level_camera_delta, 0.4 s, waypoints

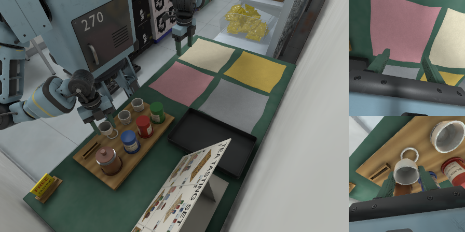R -295 646 459, 11 98 -17, 84 -1 54, 52. L 23 543 821, 1 100 0, 60 -1 80, 74. Base. Camera 729, -3 78 62, 100 4 0

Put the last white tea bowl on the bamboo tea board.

R507508508500500500496 L500500500 B500500500
